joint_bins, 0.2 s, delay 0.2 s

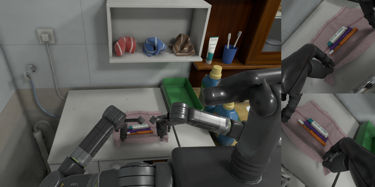R joints 65 7 -73 98 35 -91 64, 448 89 49, -8 0 -100, 96 27 -8, 1, tips 15 37 125, 21 53 126, 4 52 127, -13 47 122, -27 49 109. L joints 28 50 -23 121 45 -86 33, 439 268 46, -8 -1 -100, -99 11 8, 0, tips 15 -37 125, 25 -51 126, 6 -51 125, -10 -42 56, -22 -42 51. Torso joints 293. Base. Camera -252 249 786, 81 -7 -58, -6 -100 3

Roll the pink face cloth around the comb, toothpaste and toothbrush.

135 123 133 108 146 128 117 0 128 128 128 128 128 128 128 128 128 128 128 128 128 128 128 146 120 122 109 137 114 121 0 128 128 128 128 128 128 128 128 128 128 128 128 128 128 128 128 128 128 128
